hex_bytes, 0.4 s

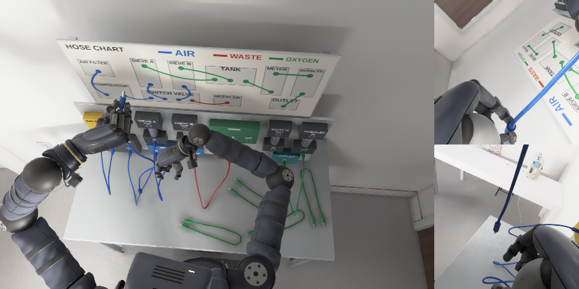R -176 1076 371, -6 94 -34, -100 -6 0, 21, tips 15 22 124, 15 72 126, 7 43 74, -10 40 66, -22 40 59. L -226 642 393, 17 2 99, -99 0 17, 1, tips 12 -35 124, 17 -57 126, 7 -45 63, -10 -43 56, -22 -42 51. Base. Camera 1442, 0 91 42, 100 1 0

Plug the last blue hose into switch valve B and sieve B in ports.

846BDC8BE6F9B6593EC75800800800800800800800800800800800800800800800800804800800800800FFF800800800800800800800800800800800800800800800800800800
